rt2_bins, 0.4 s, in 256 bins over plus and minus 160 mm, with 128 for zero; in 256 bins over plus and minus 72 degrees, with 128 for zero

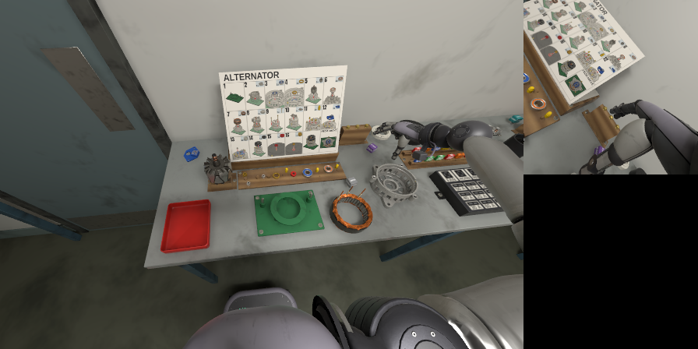R 522 -456 167, 23 8 -97, 94 24 24, 81, tips 13 -11 103, 20 89 104, 5 90 105, -8 34 56. Base. Head -6 54. Camera 123 -10 612, 58 -5 -81, -10 -100 0

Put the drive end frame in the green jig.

0 93 94 110 123 142 116 0 128 128 128 128 128 128 128 128 128 128 128 128 128 128 128 128 128
